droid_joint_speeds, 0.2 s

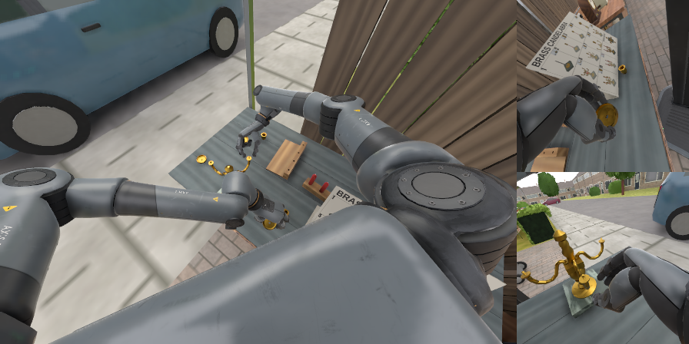R joints 60 39 -72 44 139 -83 -52, 535 -162 162, -67 24 -71, 34 94 0, 26, tips 16 26 124, 25 68 125, 6 68 125, -13 40 67. L joints 70 28 -101 121 69 -36 -17, 242 -125 148, 0 1 -100, 56 83 1, 44, tips 17 -16 124, 26 -76 124, 6 -76 124, -13 -42 57. Torso joints 751. Base. Head -23 59. Camera 113 -26 750, 47 -20 -86, -39 -92 0

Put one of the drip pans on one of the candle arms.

[0.00, 0.00, 0.00, 0.00, 0.00, 0.00, 0.00, 0.73, 0.000, 0.000, 0.000, 0.000, 0.000, 0.000, 0.000, 0.000, 0.000, 0.000, 0.000, 0.000, 0.42, 0.30, 0.39, 0.03, 1.16, -0.25, -0.88, 0.69, 0.000, 0.000, 0.000, 0.000, 0.000, 0.000, 0.000, 0.000, 0.000, 0.000, 0.000, 0.000, 0.000, 0.000, 0.000, 0.00, 0.00, 0.00]
